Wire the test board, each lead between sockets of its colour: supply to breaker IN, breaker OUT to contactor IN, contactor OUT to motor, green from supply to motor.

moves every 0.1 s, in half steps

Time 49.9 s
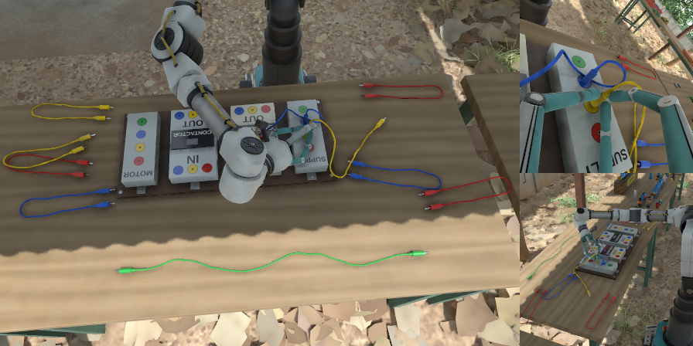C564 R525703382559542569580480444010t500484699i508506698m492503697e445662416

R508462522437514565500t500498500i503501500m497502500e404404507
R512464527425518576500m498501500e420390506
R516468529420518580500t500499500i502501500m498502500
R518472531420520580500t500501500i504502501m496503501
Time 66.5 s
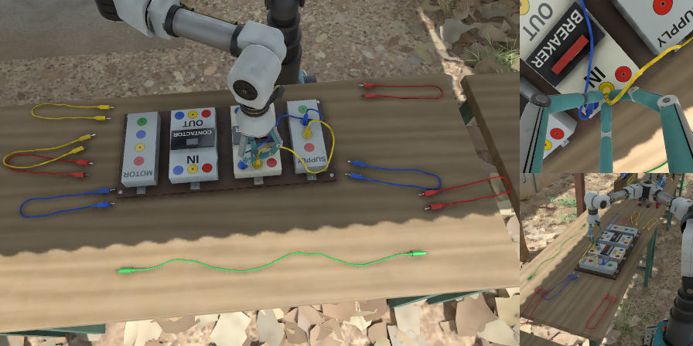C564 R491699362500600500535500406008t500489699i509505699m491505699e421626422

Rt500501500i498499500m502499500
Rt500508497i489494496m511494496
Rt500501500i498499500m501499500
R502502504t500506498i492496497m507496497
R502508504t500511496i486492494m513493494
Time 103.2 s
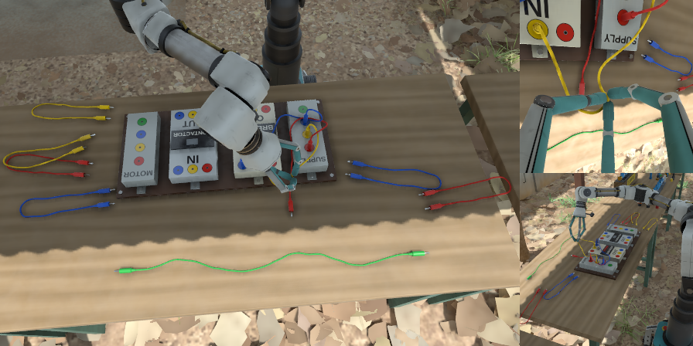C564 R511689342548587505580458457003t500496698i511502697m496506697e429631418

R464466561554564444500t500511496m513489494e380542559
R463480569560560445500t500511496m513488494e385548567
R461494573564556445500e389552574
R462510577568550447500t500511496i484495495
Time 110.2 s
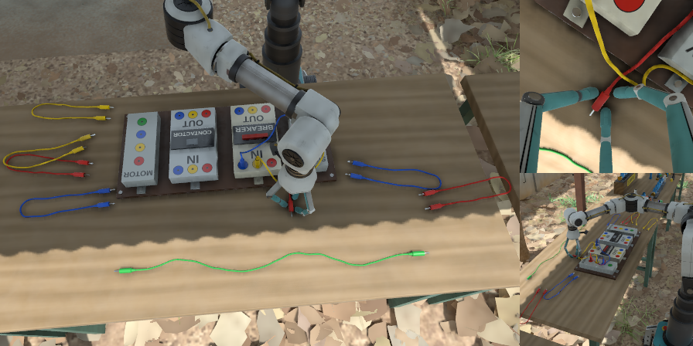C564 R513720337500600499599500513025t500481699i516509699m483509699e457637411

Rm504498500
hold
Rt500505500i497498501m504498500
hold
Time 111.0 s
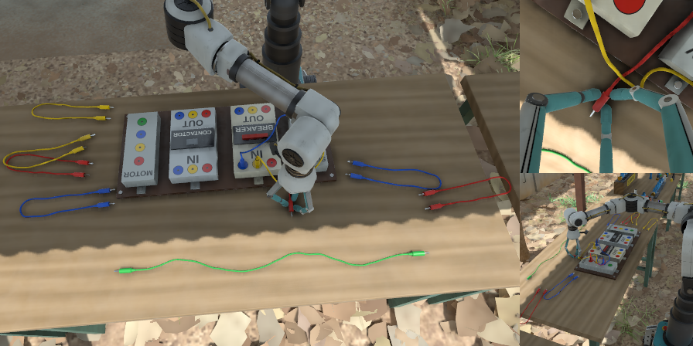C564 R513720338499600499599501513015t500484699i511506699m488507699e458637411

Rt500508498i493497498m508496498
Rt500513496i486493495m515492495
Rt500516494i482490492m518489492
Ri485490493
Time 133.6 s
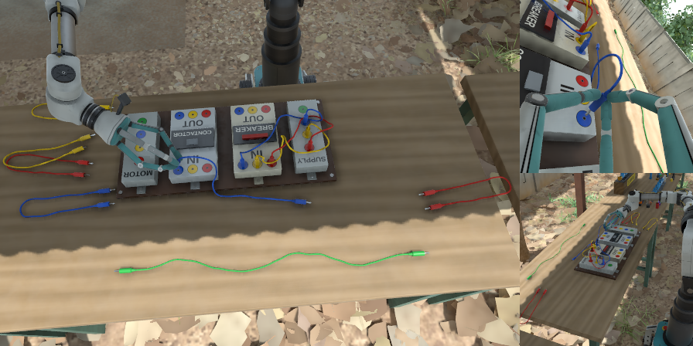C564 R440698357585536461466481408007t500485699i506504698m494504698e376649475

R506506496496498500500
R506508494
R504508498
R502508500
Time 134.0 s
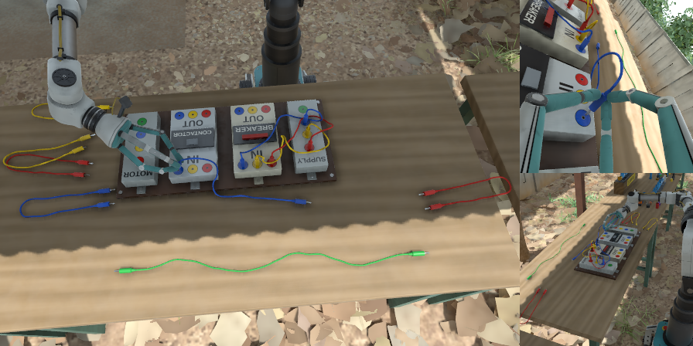C564 R440700356585536461466480408007t500485699i506504698m494504698e377650473

R500510502
R502510502
R500510502
R496504504
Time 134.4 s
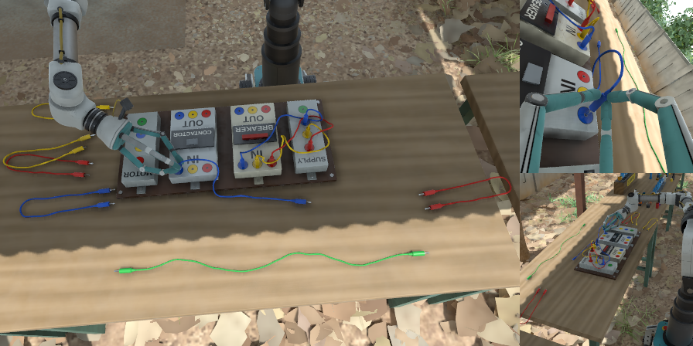C564 R440701356585536461466480408007t500485699i506504698m494504698e377650473

R491500509
R485498511
R483500511
R485502509t501516495i493488496m503491498
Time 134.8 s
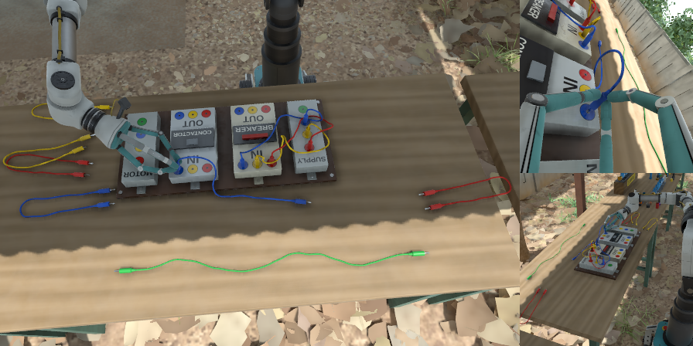C564 R439702356585535461466479408007t500485699i506504698m494503698e377650474

R490504507t501517494i491487494m504490497
R494506504t501519493i489485493m506489496
R498508504t501519493
R500510502t501517494
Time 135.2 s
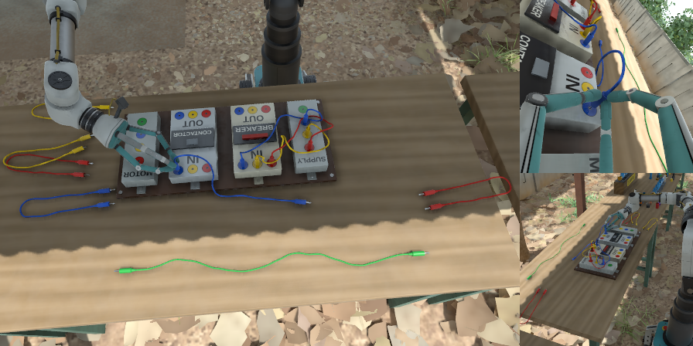C564 R437702357585535461466479408006t500486698i506504698m494503698e376650474

R500512502
hold
hold
hold
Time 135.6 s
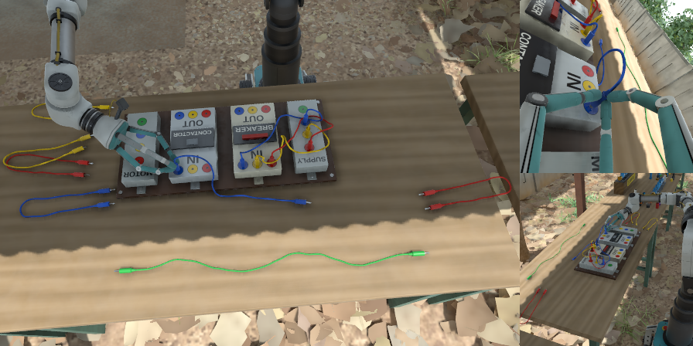C564 R437703357585535461466479408006t500486699i506504698m494503698e377651474

R502502502t501513496i491489495m503492497
R504496502502500504500t500504499i497496499m501497499e502494494
R506490502511502517500t500499500i501500500m499500500e498480498
R510482503521506537500t500499500i501500500m499501500
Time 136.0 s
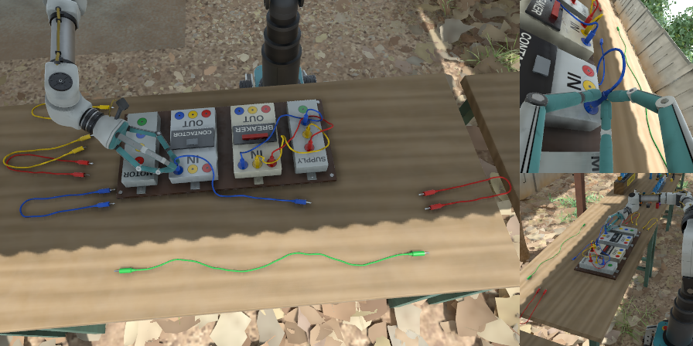C564 R437703357584537461466480408008t500485699i508505699m494503698e377650474

R516472503534510560500t500498499i501500499m498501500
R522464502544514577500t500498500i501500500m497501500
R526460498551516591500t500497500i502501500m497501500
R527462492553520600500t500499500i503500500m498501500
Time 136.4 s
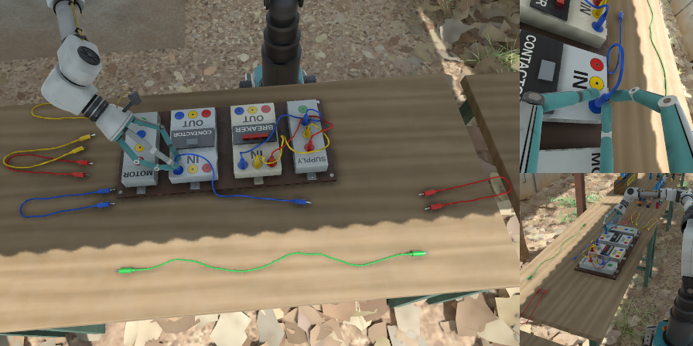C564 R438702358565570470468489406014t500482699i509506699m490506699e377644471

R527466488554522602500t500502500
R525470488551522600500i501500500m501498499e599470342
R521476488542518585500e602466356
R518482493533514568500t500499501i500500501m498501501
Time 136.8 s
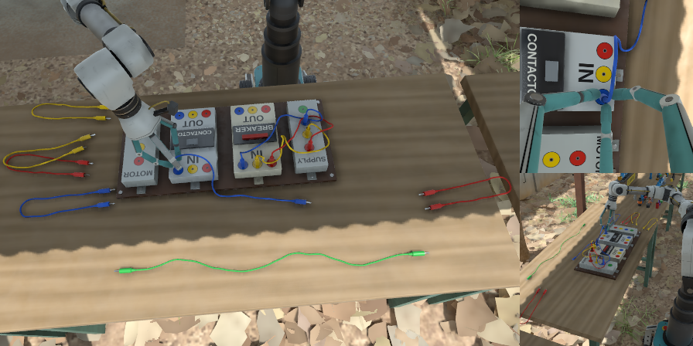C564 R439701358520597490462498408015t500484699i511506699m489506698e389640449

R512486497523508546500t500503501
hold
R502494502t500503499i495498499m505498499
Rt500501500i499500500m501500500
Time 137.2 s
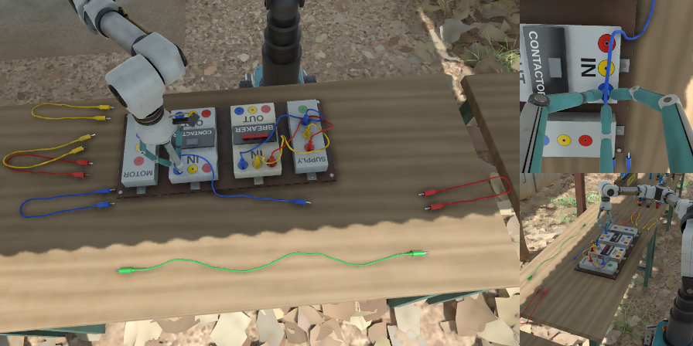C564 R439699358501600500459500409013t500487699i510506699m488507699e397637440

Rt500504500i497499500m504498500
Rt500503499i497498499m503498499
Rt500501500i500499500m500500501
Rt500502499i498498499m502499499
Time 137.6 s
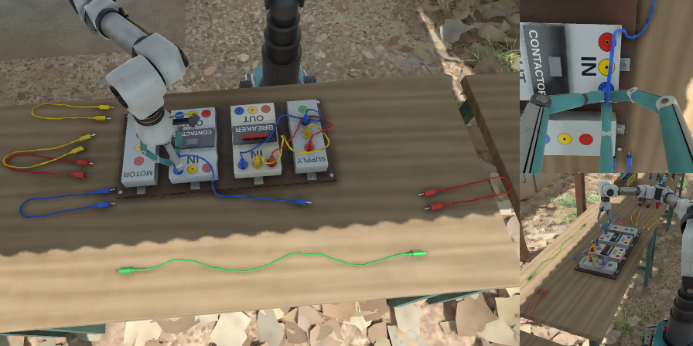C564 R439699358500600500459500409006t500490699i508505699m492505699e397637439

Rt500507498i492495497m508495497
hold
R502502504t500506498i492495497m507496497
R502506504t500508497i490494495m509495496
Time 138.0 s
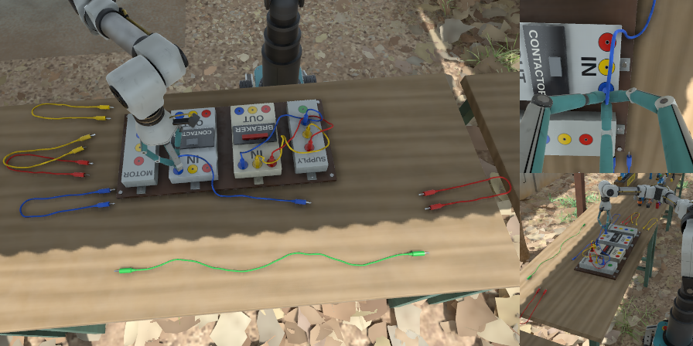C564 R439699358500600500459500409002t500492698i506504698m494504698e397637439

R502516504t500510497i488493495m511493495
R500526504t500511496i486492494m513492494
R498532504t500512496i484491493m515491494
R496536504t500514495i482489492m517490493
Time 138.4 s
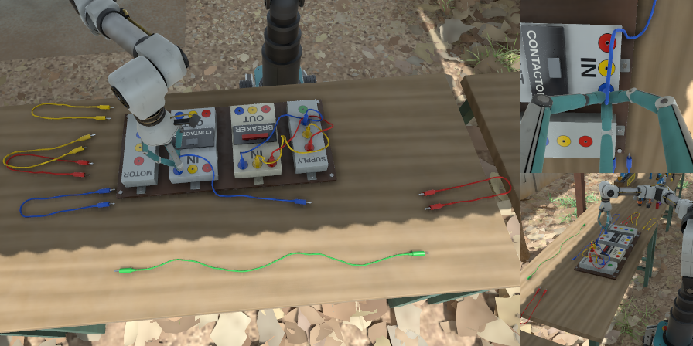C564 R439701358500600499459500409001t500492698i506504698m495504697e397638439

R498536504i482489492
hold
hold
hold
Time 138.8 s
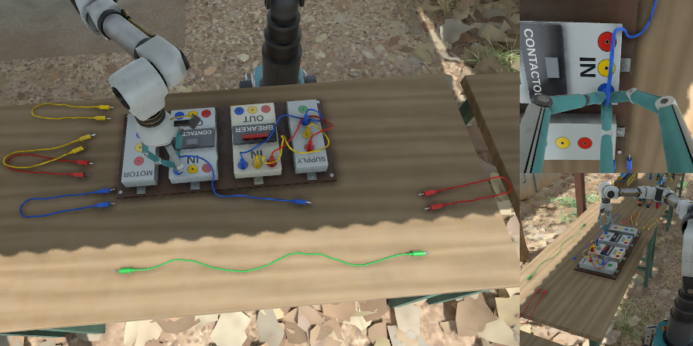C564 R439702358500600499459499409001t500492698i506504698m494503697e397639440

R502510502t500513495i484490493m515491493
R504492502t500507498i491494497m508495497
R504460502500500500500t500494501i505502501m495503501
R506426502498494500500t500489502i511506502m489506502
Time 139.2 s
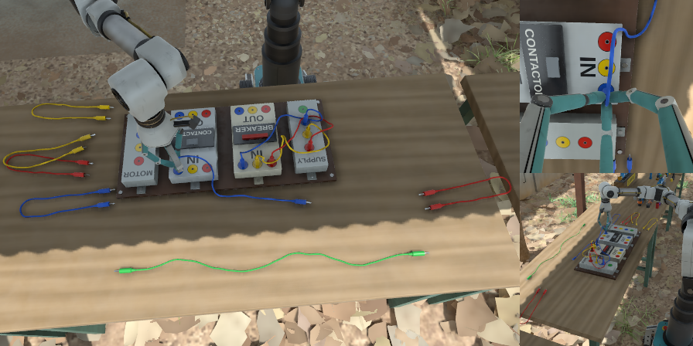C564 R439701358500600500459500409003t500491698i506504698m494504698e397639439

R520388501498470500500t500488501i512506501m489506502
R538370495498440500500t500494501i507504501e526448478
R569390487500410502500m498501500
R595420479500392502500
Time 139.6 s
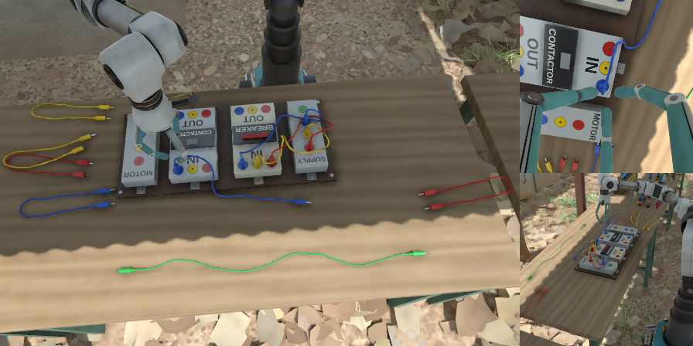C564 R443685356501600499481499402026t500481700i517510699m483510699e400632436

R609452476500380502500
R613474476500376502500
R611488476500374500500e573492451
R607496476500372500500e573494453
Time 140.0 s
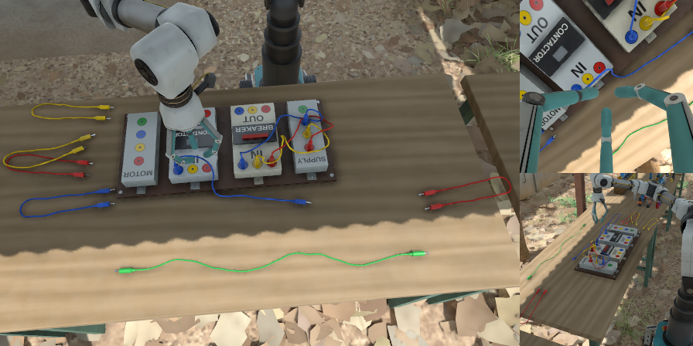C564 R459679352500600499543499410026t500481700i517510700m483510699e411629428

R605500476500370500500e573494457
R603502476498370500500
R601500477498370500500
R599500479498370500500
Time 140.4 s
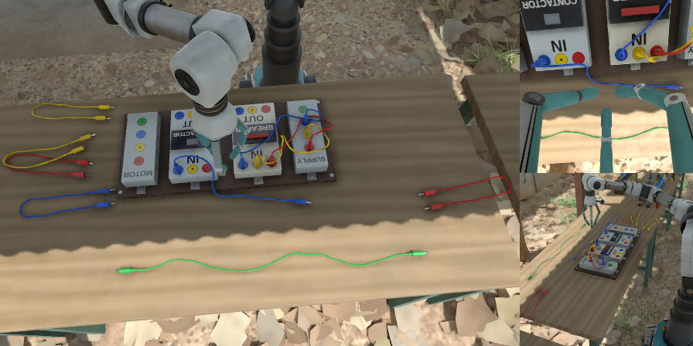C564 R475679348501600500590499457026t500481700i517510700m483510699e422628421

R599502479498370502500
R601504479500370502500e590496467
R603506478500370502500e592494471
R603510476500372500500e596496473
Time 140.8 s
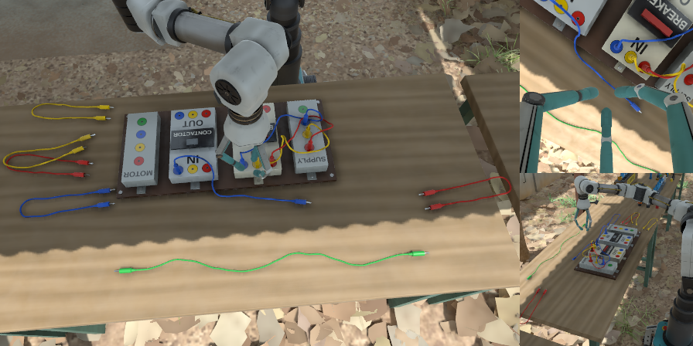C564 R490680344500600500597500523026t500481700i517510700m483510699e436628416

R603520476498372500500e594504475
R599536477498372500500e595514477
R591560479498374500500e583526484
R577582484498376500500
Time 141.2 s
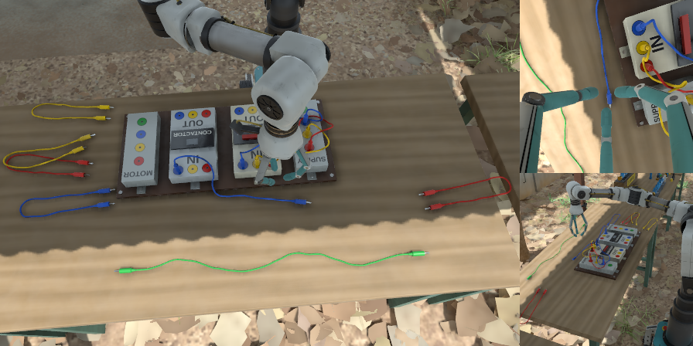C564 R505685339500600500562500579026t500481700i517510700m483510699e450629412

R555602490500386500500
R536612495500400500500
R520606499500430500500
R512590499498458498500
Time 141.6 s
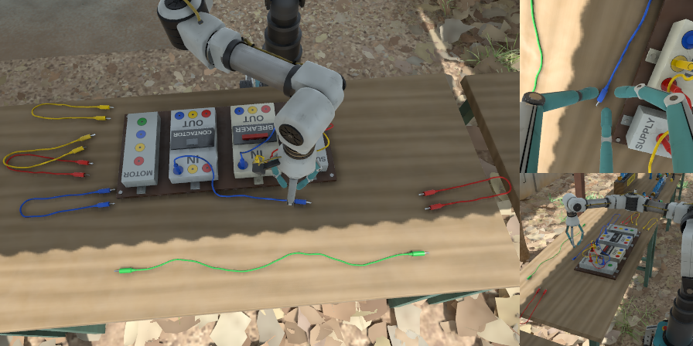C564 R512701338500600501511499599026t500481700i517510700m483510699e456637411

R508560501498480498500
hold
R502512504
hold
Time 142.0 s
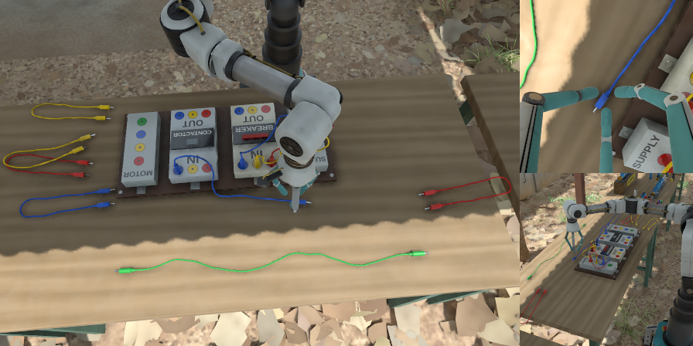C564 R512708337500600500503500600026t500481700i517510700m483510699e456641411

hold
hold
R511512507
R519526515500500502500
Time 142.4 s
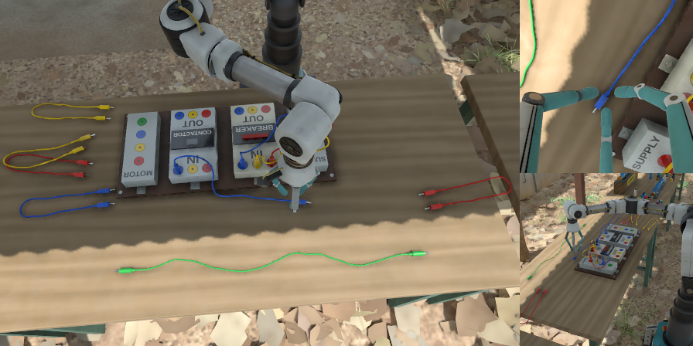C564 R512709338501600500503500600026t500481700i517510700m483510699e455641411

R525542518e514518499
R525548518
R519546515
R513540509500502500500
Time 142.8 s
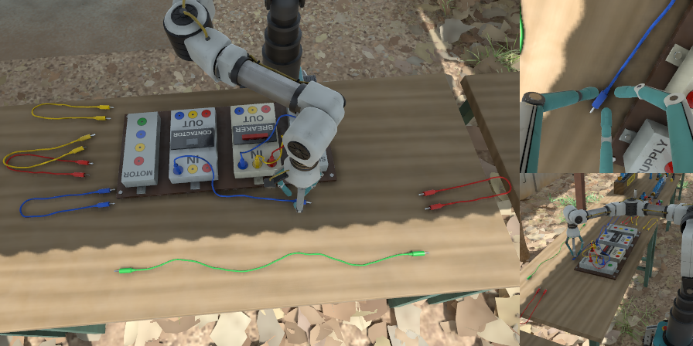C564 R516716340500600500503500600026t500481700i517510700m483510699e457644411

R506534506
R502530504
hold
R500512504
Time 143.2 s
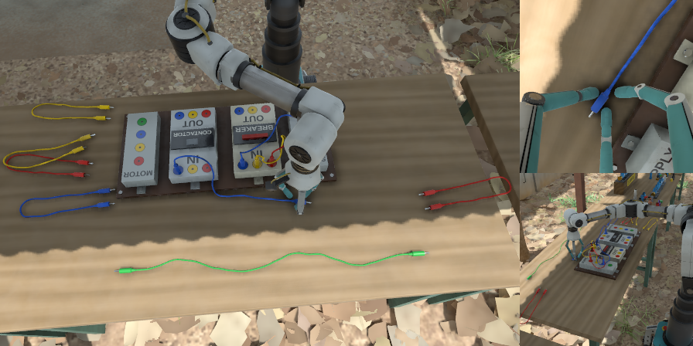C564 R516720340500600500503500600026t500481700i517510699m483510699e457647411

Rt500503500i498499500m501499500
Rt500505500i496498500m503498500
hold
Rt500505500m503498500
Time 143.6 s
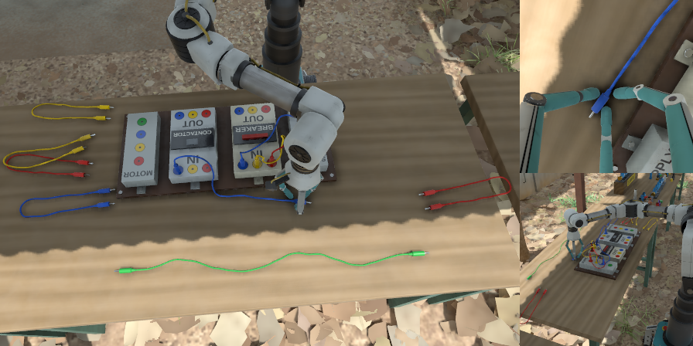C564 R516720340500600499504501600021t500483700i514509699m486508699e457647411

Rt500505500i497498501m503498501
Rt500505500i497497501m503498501
Rt500505500i496497500m504498500
Rt500500499i495498500m500501500
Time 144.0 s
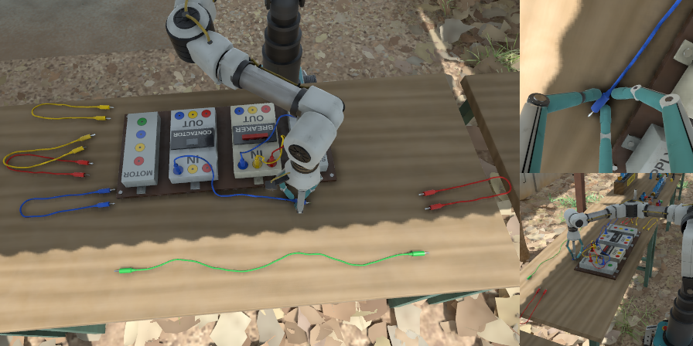C564 R516720340500600499504501600016t500485700i513507700m487506700e457647411

Ri495497500
hold
Rt500499500i496498500
Ri496498500
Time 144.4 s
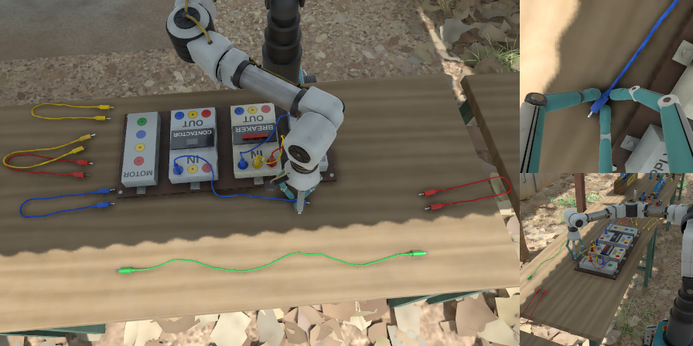C564 R516720340500600500504500600015t500484699i511506699m487506699e457647411

Rt500503499i496498499m504499499
Rt500508497i489494496m511495496
Rt500514495i483491493m517491493
Rt500515495i484490493m515490494
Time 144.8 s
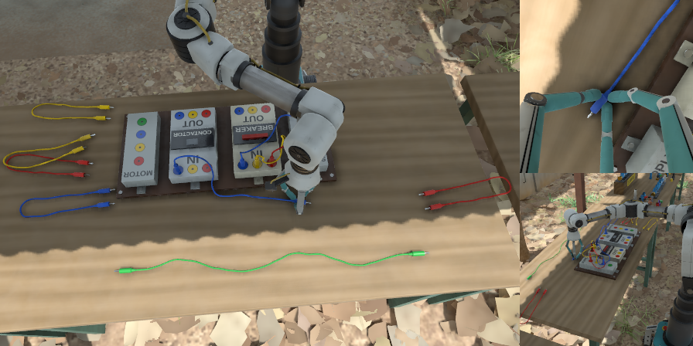C564 R516721340500600500504500600007t500486698i506505698m494505697e457647411

Rt500513496i487490494m508491496
Ri488489494m507490496
hold
hold
R502476504i489488494m506489496
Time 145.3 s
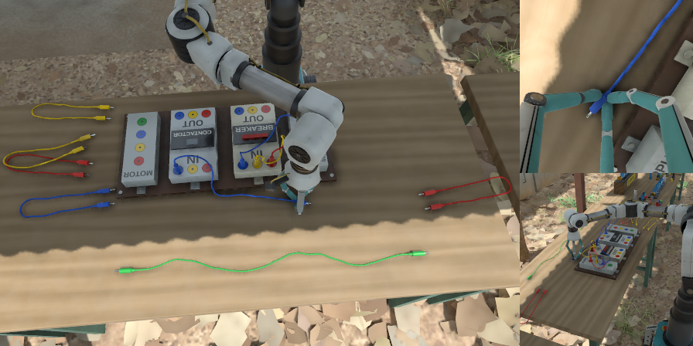C564 R516721340500600499504501600006t500486698i505504697m494505697e457647411

R502440502500500502500
R502396502497496510500
R502360506493490519500t500510497i497492498m501494499e522422496
R500348522490484531500e526412498
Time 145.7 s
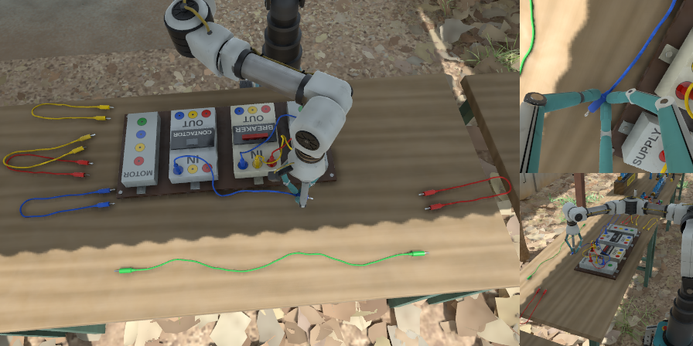C564 R516706340495600498501502600007t500485698i505504698m493503697e458641411

R491352537487480539500t500513496i497491498m502493499e520406499
R475374566485476547500t500515495i494490496m504491497e494398506
R459402591486474553500t500517494i493488495m505490496e475380516
R444438614488474559500i492487495m506489496e472368524
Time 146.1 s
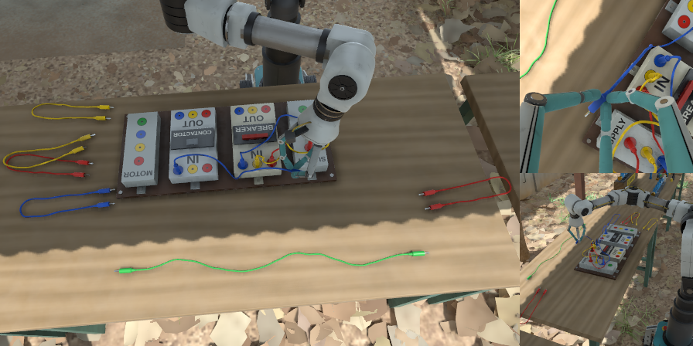C564 R511687349472595488487508599006t500485698i505504698m493503697e458625411

R435466625490474561500t500515495
R431486631493476565500i493487495m505489497e505368536
R429494632495476565500e529362544
R427496632497478566500e558352554
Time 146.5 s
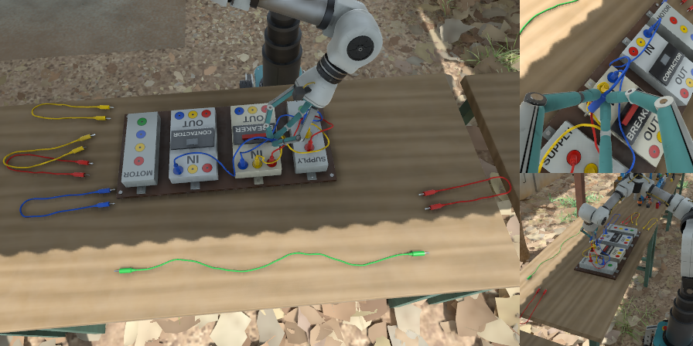C564 R500684367445580478471506595006t500485698i505503698m493503697e456605416

R424498636499480566500e563390545
R422502634501482566500i495487496m504490497e575416541
R420504634503484564500e579436536
R422514634502486560500e584458528
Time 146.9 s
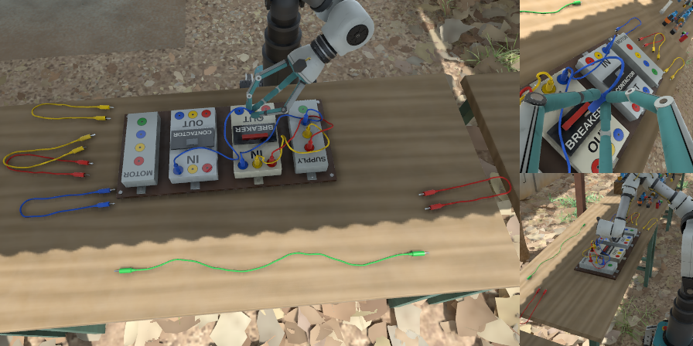C564 R487683387423557471461494592006t500485698i505503698m493503697e467589423

R423526632502488554500e602472529
R438552607503492546500e603508510
R455574575503496536500e598544493
R475582544e571564479
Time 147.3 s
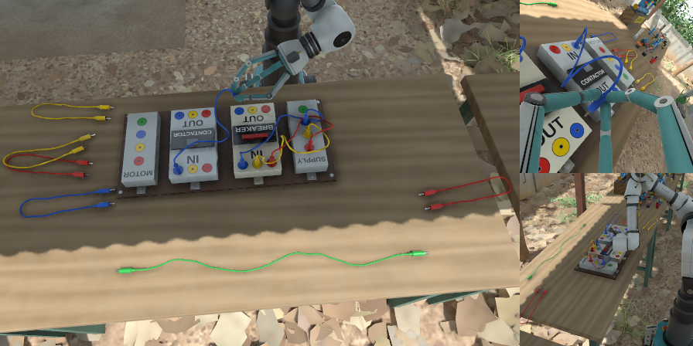C564 R477689403413538468459483590006t500485698i505503698m493503697e482587426

R489576521501500512500
R497552508
hold
hold
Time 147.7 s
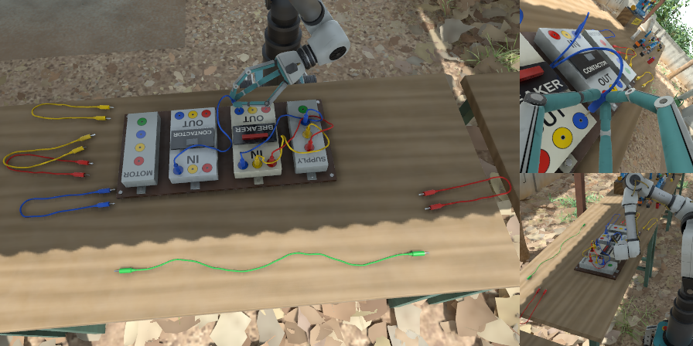C564 R476698404412535468460481590006t500485698i505503698m493503697e489595423

hold
hold
hold
R500506504502498498500
R500512506
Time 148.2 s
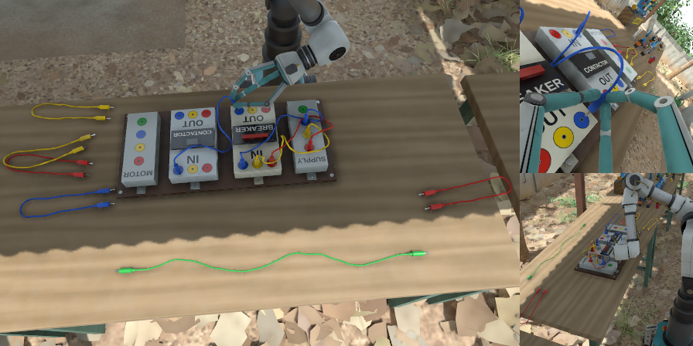C564 R476698404412536468459481589006t500485698i505503698m493503697e489596422

R500516506
R500516504
R502514502
R504510502
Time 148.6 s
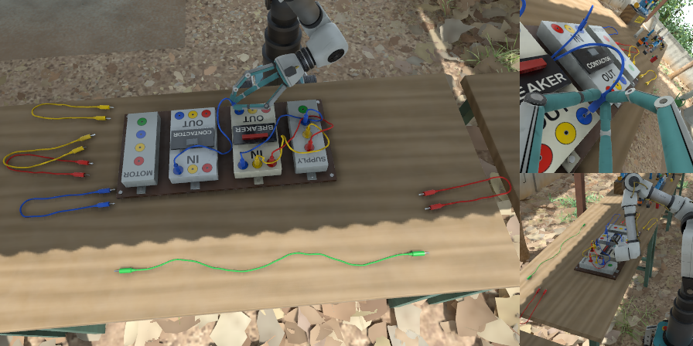C564 R476701405413536467459481589006t500485698i505503698m493503697e489597421

R508506505
R515500507
R521498511
R523500510
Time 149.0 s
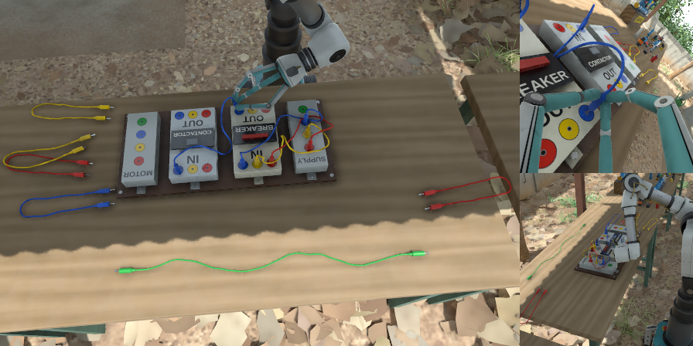C564 R477701405413536467459481589006t500485699i505503698m493502697e490598421

R521502509
R515504507t500516494i494487495m502491497
R508506505
R504508504
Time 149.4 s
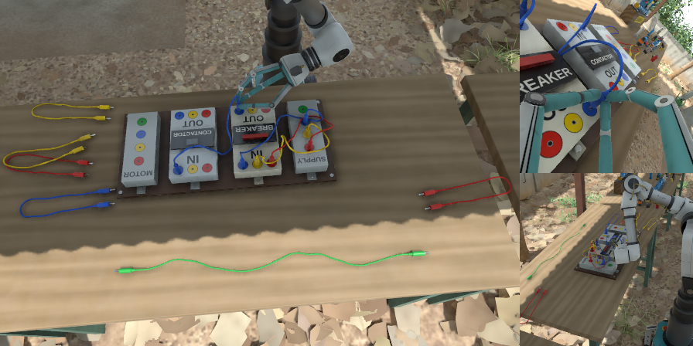C564 R479702406413536467459481589007t500485698i506503698m493502697e492599422

R502510504
R500512502i492487495
hold
R500506502
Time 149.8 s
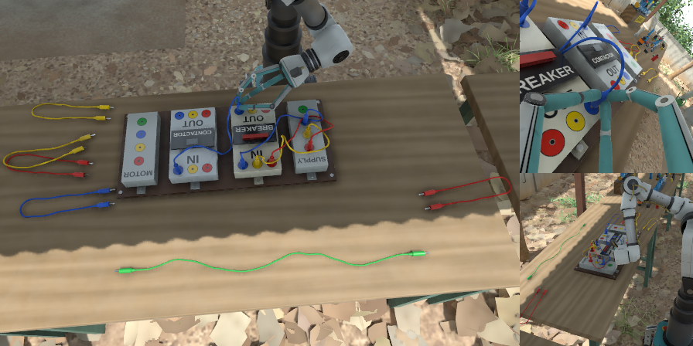C564 R479703406413536467459481589007t500485698i507503698m494503697e492600421

Ri490487494
hold
R500504502502500500500
hold
hold
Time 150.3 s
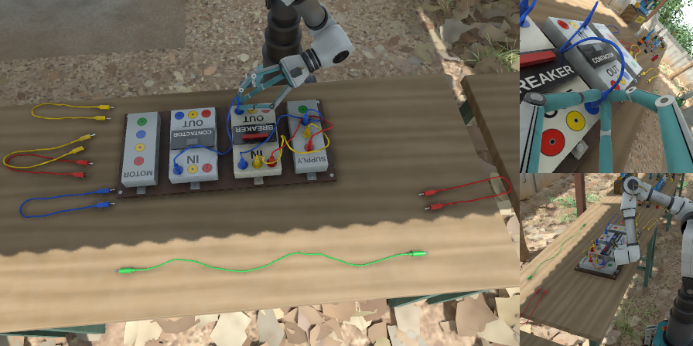C564 R479703406413536467459481589007t500486698i507503698m494503697e492600421

R502500504t500512496i492490495m501494499
R502496502502500496500t500504499i497496499m500498500
R500488500507504479500t500499500i501500500m499500500
R496480498511506459500t500498500i501500500m499501500
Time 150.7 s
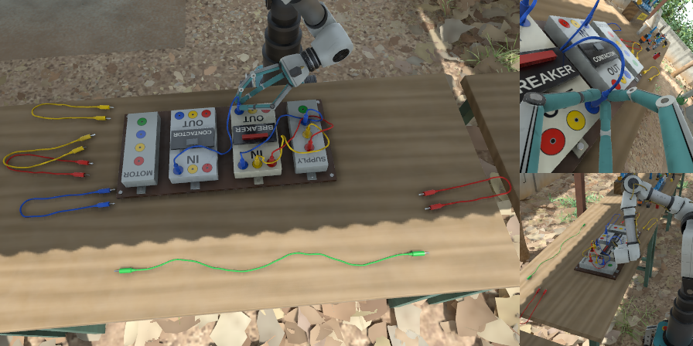C564 R479703406413538468458481589008t500485698i508504699m493503697e491599421

R490472495519512432500t500498500i502500500m498501500e318418511
R485466493524514414500e258410530
R481464491527516400500i502500500e217424555
R481466491528516394500e195460577
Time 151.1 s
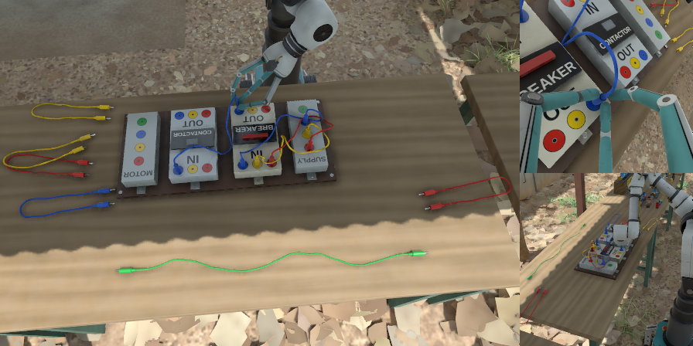C564 R478701405438576481459489591012t500483698i510504699m491504697e460586425

R479472489528516394500
R479478489527516398500t500499500i503503500m496503500
R481484489524514412500t500499501i505504501m495504502
R485490493519512428500t500498501i500501501m497503502e313592582
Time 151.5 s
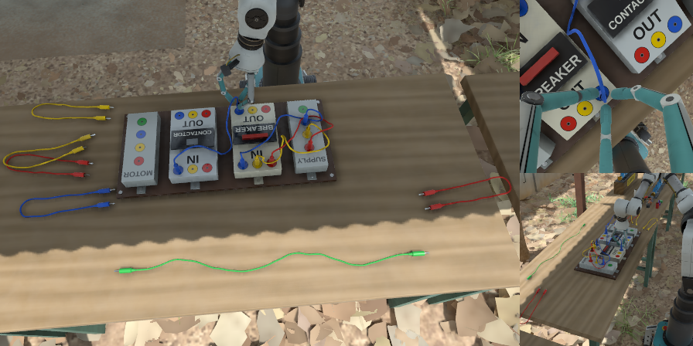C564 R478700405484599496463497593019t500482699i513507699m487507698e416590439

R492494497511508453500t500502501m501500502
R498496498506504473500t500503501
Rt500504500
Rt500501499i498499499m502499499
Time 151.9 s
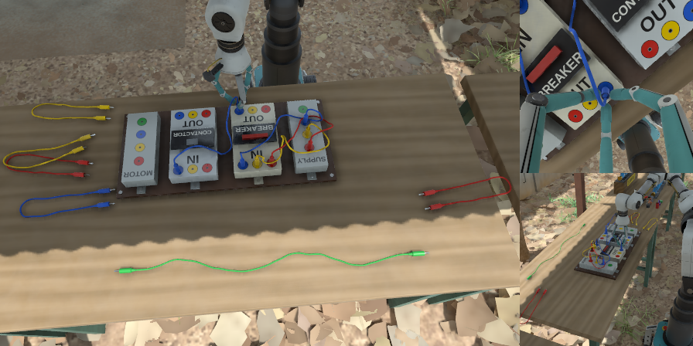C564 R478699404500600500465500594014t500485699i511506700m489506700e402598446

R502498502t500506498i492496497m508496497
Rt500503500i499500500m501500500
Rt500502501i499500501m501500501
Rt500502501
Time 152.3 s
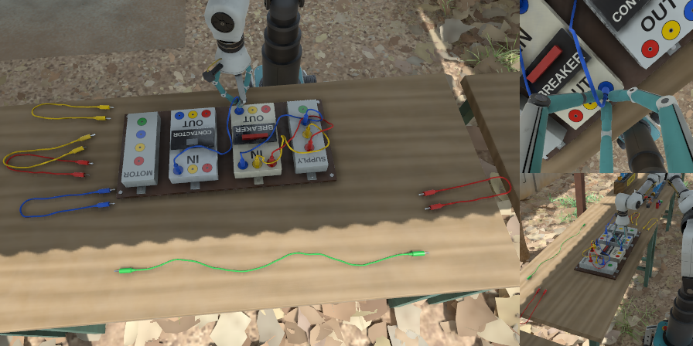C564 R478699404500600500465500594008t500488699i508505699m492505699e402599446

Rt500502499i497498499m503498499
Rt500508497i489493495m511493495
R502502502t500514495i482489492m518489492
R502506502t500515495i481489491m519489491
